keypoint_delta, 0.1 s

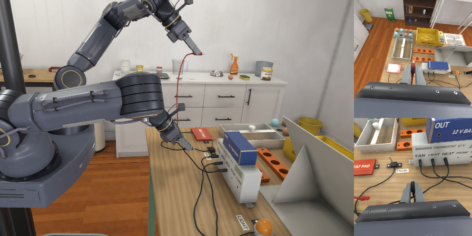R 68 447 836, 68 72 14, 20 0 -98, 10. L 76 102 921, 68 72 12, 18 0 -98, 11. Base. Camera 524, 2 37 93, 100 -6 0

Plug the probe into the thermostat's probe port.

R524491452504501488499501508 L496500470498500509501500490 B500500500
